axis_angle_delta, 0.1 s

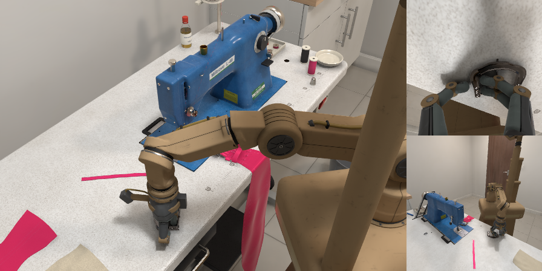R 120 430 759, 0 0 -100, 97 -23 1, 16, tips 0 -15 108, 10 15 109, -10 16 109. Camera -431 420 1506, 75 -10 -66, -14 -99 -2

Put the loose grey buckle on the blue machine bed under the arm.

position: -0.1 0.0 -0.3; rotation: 0.20 0.94 0.28 0.5; gripper: 0.9; thumb: 0.0 0.2 0.0; index: 0.0 -0.5 0.0; middle: 0.0 -0.3 0.0
